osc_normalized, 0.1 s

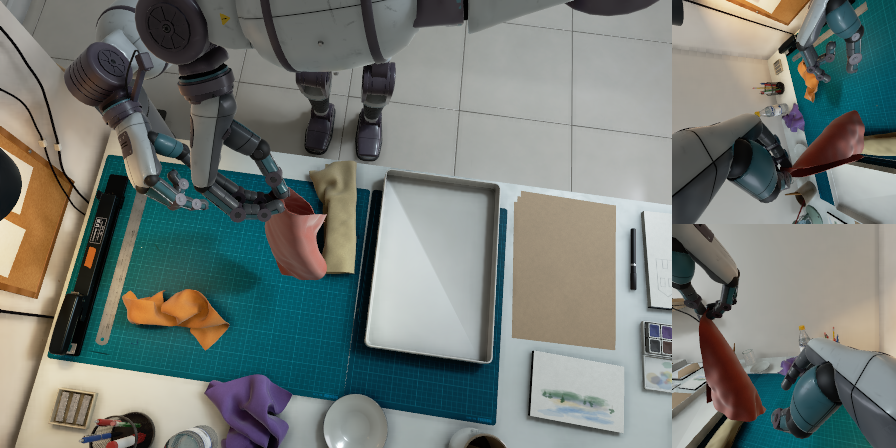R 641 -196 203, 12 74 -66, 98 0 18, 19, tips 21 31 153, 23 86 155, 9 55 93. L 693 -34 379, 22 77 -60, -73 54 42, 0, tips 22 -52 151, 30 -70 153, 6 -69 153. Base. Camera 924 78 1038, -29 -3 -96, -14 99 1

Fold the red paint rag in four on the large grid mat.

[0.000, 0.000, 0.000, 0.000, 0.000, 0.000, 0.68, 0.000, 0.000, 0.000, 0.000, 0.000, 0.000, 0.000, 0.000, 0.000, 0.000, 0.004, -0.002, 0.015, -0.001, -0.086, 1.00, 0.000, 0.000, 0.000, 0.000, 0.000, 0.000, 0.000, 0.000, 0.000, 0.000, 0.000, 0.000]
